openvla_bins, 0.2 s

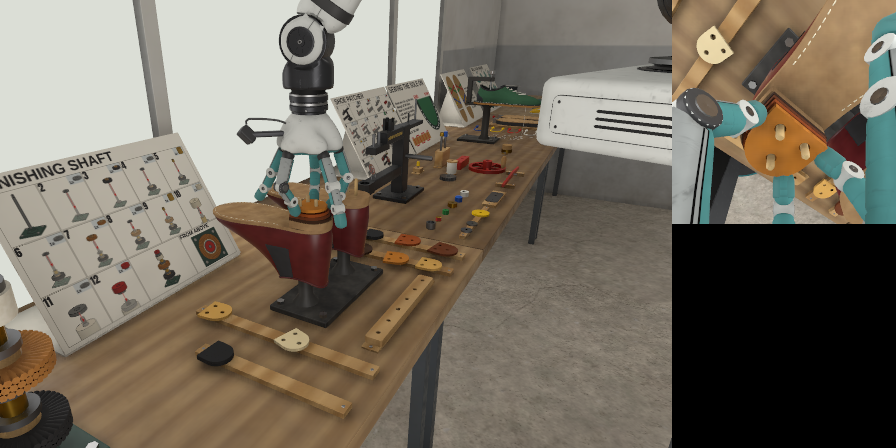R -42 -36 792, 0 93 38, 67 -28 69, 51, tips 0 -34 147, 94 -30 144, 19 27 147, -20 27 146, -94 -30 144. Camera 464, -1 -93 -37

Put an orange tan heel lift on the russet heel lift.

128 128 128 128 128 128 84 128 126 129 127 129 129 129 130 129 126 130 129 128 128 128
